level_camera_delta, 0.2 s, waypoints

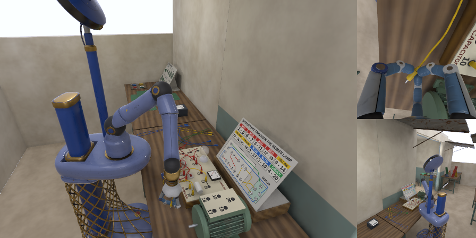R -25 844 671, 0 100 0, 100 0 2, 6, tips 0 -14 131, 7 7 129, -7 8 129. Base. Camera 909, 0 48 88, 100 -1 0

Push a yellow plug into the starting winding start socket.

R517469500500507500494t500508495i494493494m506492493 B500500500
